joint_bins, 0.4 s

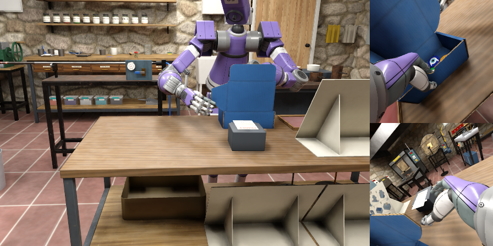R joints 67 42 -30 69 104 -37 17, 679 -224 124, 22 90 -37, 97 -24 0, 76, tips 15 1 125, 21 92 125, 4 92 125, -12 93 122. L joints 76 22 -66 115 22 -90 59, 478 -22 47, 1 0 -100, -97 24 -1, 5, tips 15 -36 124, 21 -57 126, 4 -55 125, -13 -55 122. Torso joints 398. Base. Camera 1886 -407 416, -96 6 -29, 6 100 1

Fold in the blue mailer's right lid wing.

125 127 125 135 121 136 136 202 128 128 128 128 128 128 128 128 128 128 128 128 129 127 130 122 137 129 123 1 128 125 128 128 127 128 128 130 128 128 130 128 128 128 128 128
